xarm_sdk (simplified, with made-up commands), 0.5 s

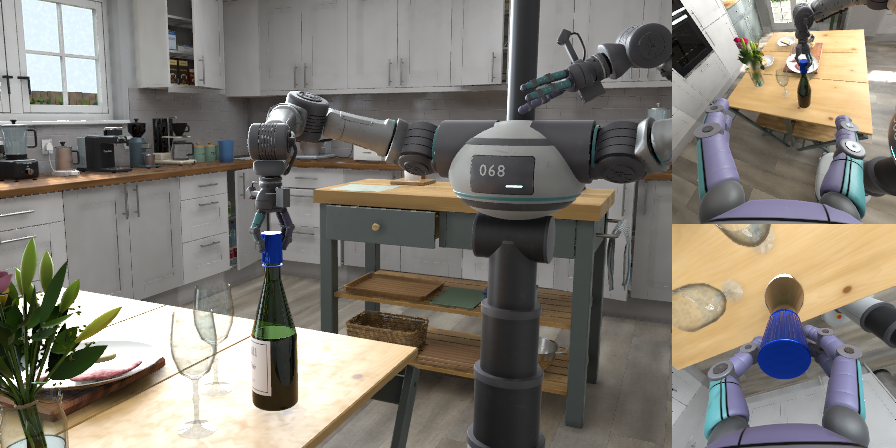R 352 -323 282, 0 0 -100, -95 32 0, 29, tips 0 -21 96, 8 20 97, -8 19 97. L 279 73 516, 34 -84 -43, -94 -26 -23, 83, tips 0 50 96, 8 -49 97, -8 -49 97. Camera 1254 276 495, -87 -46 -16, -47 88 0
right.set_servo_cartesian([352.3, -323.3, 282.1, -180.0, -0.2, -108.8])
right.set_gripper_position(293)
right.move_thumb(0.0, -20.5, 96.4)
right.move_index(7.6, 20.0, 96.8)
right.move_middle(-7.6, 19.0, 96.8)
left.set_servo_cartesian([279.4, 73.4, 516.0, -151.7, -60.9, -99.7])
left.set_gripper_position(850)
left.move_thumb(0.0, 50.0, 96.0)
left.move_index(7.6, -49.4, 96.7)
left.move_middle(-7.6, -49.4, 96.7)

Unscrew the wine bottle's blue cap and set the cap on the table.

right.set_servo_cartesian([351.9, -323.9, 281.7, -180.3, 0.1, -50.8])
right.set_gripper_position(135)
right.move_thumb(0.0, -13.8, 95.1)
right.move_index(7.6, 13.5, 95.6)
right.move_middle(-7.6, 13.6, 95.7)
left.set_servo_cartesian([279.5, 73.3, 515.9, -151.7, -60.9, -99.7])
